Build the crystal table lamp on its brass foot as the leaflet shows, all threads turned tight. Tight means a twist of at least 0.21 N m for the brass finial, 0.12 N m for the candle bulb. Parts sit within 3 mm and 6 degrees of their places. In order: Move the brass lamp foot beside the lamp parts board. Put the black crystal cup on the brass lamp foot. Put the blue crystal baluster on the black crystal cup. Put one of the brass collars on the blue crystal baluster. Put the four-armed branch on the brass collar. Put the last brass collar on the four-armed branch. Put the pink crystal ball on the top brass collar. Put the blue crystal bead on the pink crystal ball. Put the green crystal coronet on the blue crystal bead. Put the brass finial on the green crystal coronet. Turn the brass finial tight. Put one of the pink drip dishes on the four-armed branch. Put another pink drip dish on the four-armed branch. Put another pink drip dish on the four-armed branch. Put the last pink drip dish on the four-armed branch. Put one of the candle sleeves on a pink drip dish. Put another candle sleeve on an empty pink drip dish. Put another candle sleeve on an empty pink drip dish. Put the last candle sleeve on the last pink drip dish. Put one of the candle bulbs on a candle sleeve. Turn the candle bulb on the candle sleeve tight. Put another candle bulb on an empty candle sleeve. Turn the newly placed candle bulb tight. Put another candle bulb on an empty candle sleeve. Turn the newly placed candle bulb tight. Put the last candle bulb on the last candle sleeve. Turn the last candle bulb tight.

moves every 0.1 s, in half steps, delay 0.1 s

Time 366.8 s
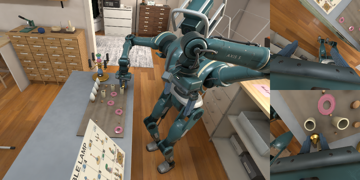C538 R487680491500600500403500523029e499613565 L542593352499600500460499592110e616552353

R470422546500482500500
R459430560502474499500
R454434567502472499500
R451432566500470500500
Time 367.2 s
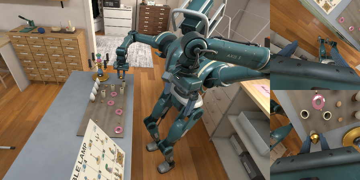C538 R480664501500600500400500508029e506606573 L542593352499600500460499592110e616552353

R448432566501468502500
R447432565501466502500
R444434564500464500500
R443434563500462500500
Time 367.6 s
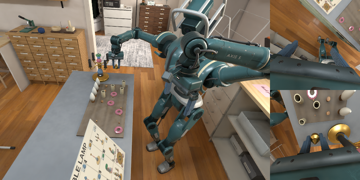C538 R469649515500600500401500485029e511603578 L542593352499600500460499592110e616552353

R442438556500462500500e497486500
R442442549501462502500e490484491
R444450542501460502500e483486486 Le500498497
R446458535501460502500
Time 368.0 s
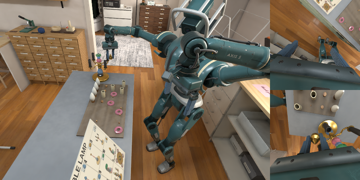C538 R457637527500600499409500458029e509600576 L542593352499600500460499592110e617551353

R447464531501462502500
R448468525501462502500
R447472521501462502500
R444476518500462500500
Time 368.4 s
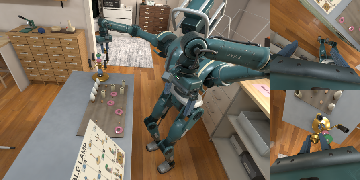C538 R446629533500600500424500435029e504598572 L542593352499600500460499592110e617551353

R449486511500462500500
R456494503501466502500
R462498498501472502500
R469498497501478502500
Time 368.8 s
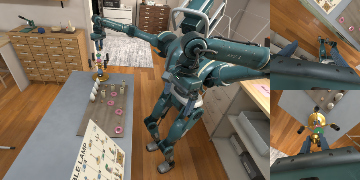C538 R436627535500600500443500418029e498597565 L542593352499600500460499592110e617551353

R477500498500484500500
R487500497500490500500
hold
R499498498
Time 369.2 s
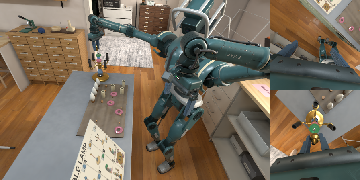C538 R432627534501600500452500412029e496597562 L542593352499600500460500592110e617551353

hold
hold
R506504498
R512510493
R516518492
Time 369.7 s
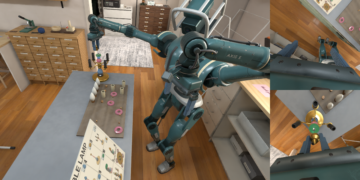C538 R432627534500600500452500412029e497597563 L542593352499600500460499592110e617551353

R516522492
R512524495
R505520496
R500518500
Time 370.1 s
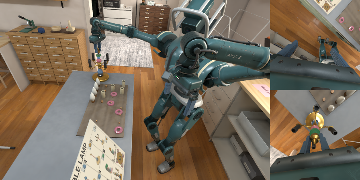C538 R435632532500600500452500412029e498599565 L542593352499600500460499592110e617551353

R500514500
R500508500
hold
hold
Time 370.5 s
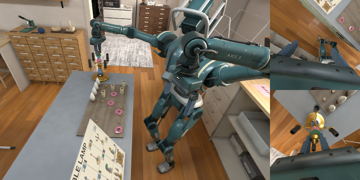C538 R435634532500600500452500412029e499600566 L542593352499600500460499592110e617551353

R500502500500544500500
R500502500500590500500
R498502501500612500500e503496503 Le500502500
R498502501500612500500
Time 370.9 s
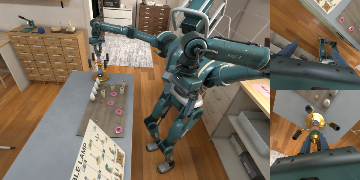C538 R435634532500600500415500447029e499599566 L542593352499600500460499592110e617551353

R498502501500612500500
R498502501500614500500
R498502501500614500500
R498502501500614500500
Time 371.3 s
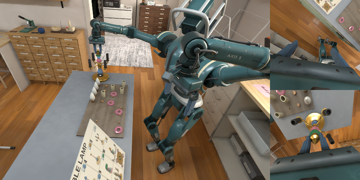C538 R435634532500600500403500525029e499600566 L542593352499600500460499592110e617551352

R500502500500614500500
R500502500499612498500
R500502500499612498500
R500502500499612498500e501496502 Le500502500
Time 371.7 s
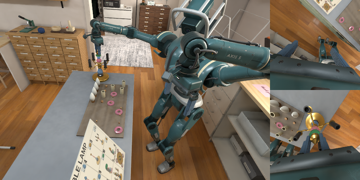C538 R435634532500600500452500588029e499600566 L542593352499600500460499592110e617551353

R500502500499614498500
R500502500499612498500
R500502500499612498500
R500502500499612498500
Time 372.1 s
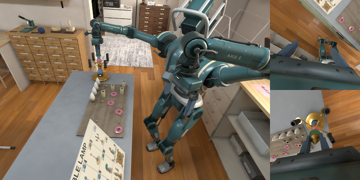C538 R435634532500600500531500595029e499600566 L542593352499600500460499592110e616552353

R500502500499612498500
R500502500500612500500
R500502500500614500500
R500502500500614500500
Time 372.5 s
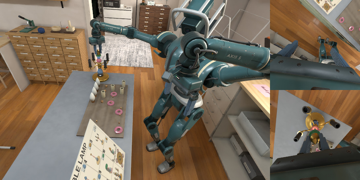C538 R435634532500600500590500543029e499600566 L542593352499600500460499592110e616552353

R500502500500612500500e501496502 Le500502500
R500502500499612498500
R499502498499614498500
R499502498500606500500
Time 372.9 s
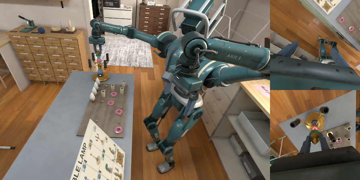C538 R435634532500600500593500463029e499600566 L542593352499600500460499592110e616552352

R499502498500568500500
hold
hold
hold
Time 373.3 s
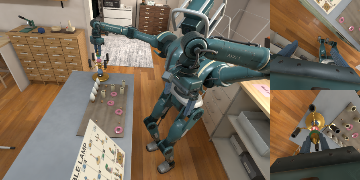C538 R435634532500600500578500437029e499600566 L542593352499600500460499592110e616552353

R499502498500500500510
R499502498500500500508
R500502500
hold
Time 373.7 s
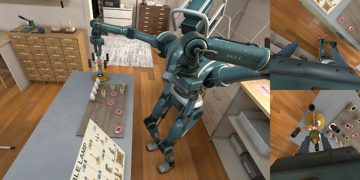C538 R435635532500600500578500437037e498601565 L542593352499600500460499592110e616552352

R501500502500476500500
R500500500500434500500
R500500500500402500500
R500500500500392500500
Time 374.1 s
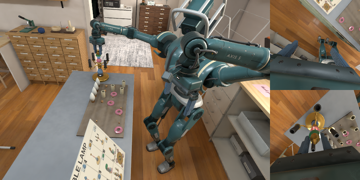C538 R435635532500600500596500473037e499601566 L542593352499600500460499592110e616552353

R500500500500390500500
R500500500500390500500
R500500500500390500500
R500500500500390500500
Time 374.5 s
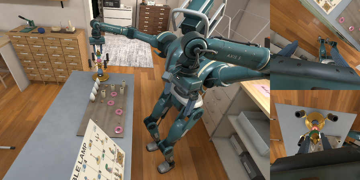C538 R435635532500600500587500550037e499601566 L542593352499600500460499592110e616552353

R500500500498390501500e503494500
R500500500498390501500
R498498501501390502500
R500500500501390502500
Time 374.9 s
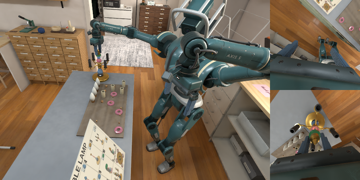C538 R435635532500600500515500599037e499600566 L542593352499600500460499592110e616552352

R499500498500390500500
R500500500500392500500
R500500500500390500500
R500500500500390500500
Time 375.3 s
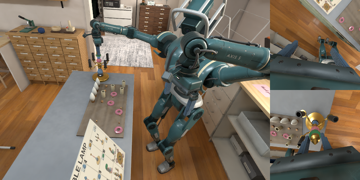C538 R435635532500600500448500585037e499600566 L542593352499600500460499592110e616552352

R500500500500392500500
R500500500498390501500e504492502
R500500500498390501500
R500498500500390500500
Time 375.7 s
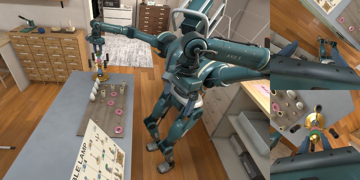C538 R435635532500600500403500523037e499599566 L542593352499600500460499592110e616552353

R500500500500390500500
R500500500500390500500
R500500500501390502500
R500500500501390502500
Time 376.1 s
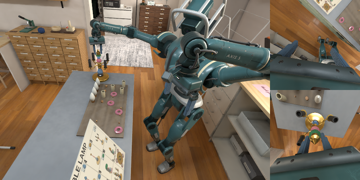C538 R435635532500600500416500446037e499599566 L542593352499600500460499592110e616552353

R500500500500390500500
R500500500500390500500
R500500500500414500500
R500500500500456500500
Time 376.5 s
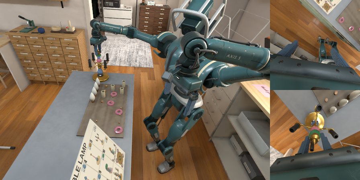C538 R435635532500600500474500403037e499600566 L542593352499600500460499592110e616552353

hold
hold
R500502500500500500463
hold
hold
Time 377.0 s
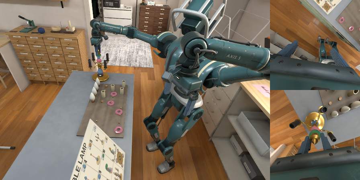C538 R435635532500600500480500402037e499600566 L542593352499600500460499592110e616552353

hold
hold
hold
hold
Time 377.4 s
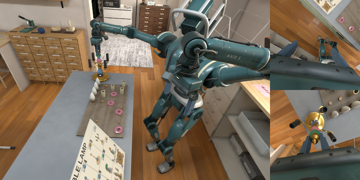C538 R435635532500600500480500402029e499600566 L542593352499600500460499592110e616552353

hold
R500500500500524500500
R500500500500566500500
R500500500500598500500e500494500
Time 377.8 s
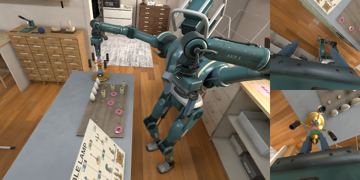C538 R435635532500600500459500409029e499600566 L542593352499600500460499592110e616552353

R500500500500608500500
R500500500500612500500
R500500500499610498500
R500500500499610498500
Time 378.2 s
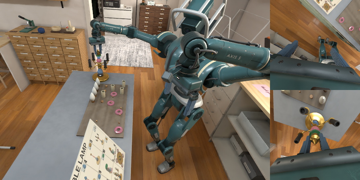C538 R435635532500600500406500465029e499599566 L542593352499600500460499592110e616552353

R500500500500610500500
R500500500500608500500
R500500500500610500500
R500500500500610500500
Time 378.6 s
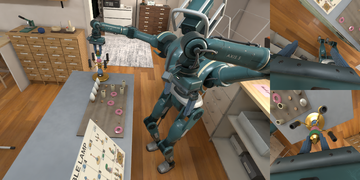C538 R435635532500600500409500542029e499600566 L542593352499600500460499592110e616552353

R500500500499610498500
R499500498499610498500e502496499
R499500498499610498500
R500500500499610498500
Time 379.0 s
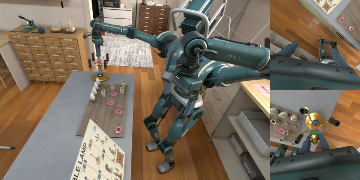C538 R435635532500600500467500594029e499600566 L542593352499600500460499592110e616552353

R500500500499610498500
R500500500499610498500
R500500500499610498500
R498500501500610500500
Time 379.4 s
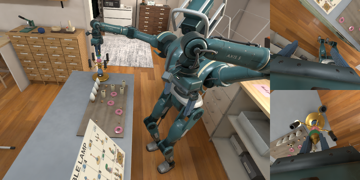C538 R435635532500600500544500590029e499600566 L542593352499600500460499592110e616552352

R498500501500610500500
R498500501500610500500
R498500501500610500500e502496499
R498500501500612500500
